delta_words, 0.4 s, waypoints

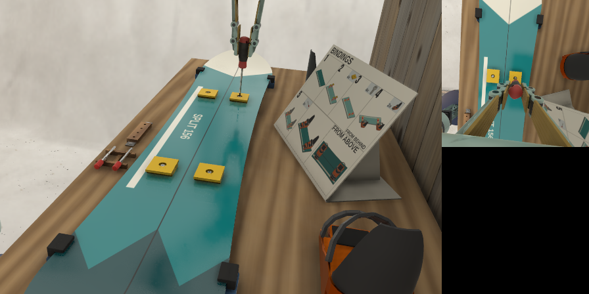R 95 303 1297, 1 100 5, 98 0 -22, 32. Base. Camera 483, 3 46 89, 100 -7 0

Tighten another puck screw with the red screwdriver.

R left 3 down 1 away 3 cw 36 close 9 B500501500
